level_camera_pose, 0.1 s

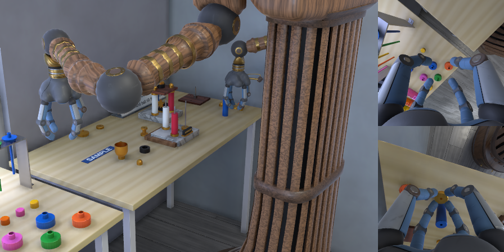R 248 812 2320, 0 100 0, -87 0 -49, 31, tips 0 -25 178, 26 0 178, 0 26 178, -25 0 178. L -390 605 1457, 0 100 0, 63 0 77, 69, tips 0 45 179, 44 0 179, 0 -44 179, -44 0 179. Base. Camera 874, 1 37 93, 100 -2 0
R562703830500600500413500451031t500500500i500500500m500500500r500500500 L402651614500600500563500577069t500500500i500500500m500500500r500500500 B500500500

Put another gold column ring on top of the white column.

R561691829500600500413500451016t500506497i491500496m500491496r509500496 L402651614500600500563500577070t500501500i501500500m500499500
